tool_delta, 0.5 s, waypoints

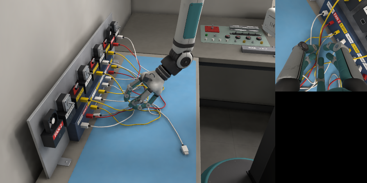R -30 617 782, -73 64 -23, -9 24 97, 30, tips 0 -23 147, 22 -8 147, 13 19 147, -13 19 146, -22 -7 146. Camera 688, -1 59 81, 100 1 0

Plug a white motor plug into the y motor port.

R488503512501500499490t500505500i495502500m497496500r503496500l504502500
